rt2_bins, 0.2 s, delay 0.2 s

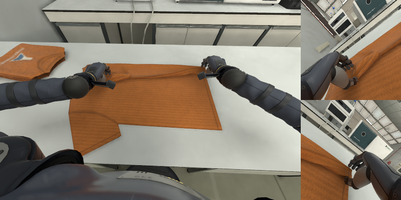R 651 -164 32, 50 9 -86, 85 15 50, 32, tips 15 23 124, 21 70 125, 4 70 125, -12 70 122, -28 72 109. L 486 312 35, 43 8 -90, -88 -16 -44, 31, tips 15 -23 124, 21 -70 126, 4 -70 125, -13 -71 122, -28 -73 109. Base. Head 12 55. Camera 121 15 437, 56 12 -82, 21 -98 0

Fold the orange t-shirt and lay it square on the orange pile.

0 129 129 129 127 132 128 169 128 128 128 128 128 128 128 128 128 128 128 128 128 128 128 128 128 129 128 130 126 172 128 128 128 128 128 128 128 128 128 128 128 128 128 128 128 128 128 128 128 128
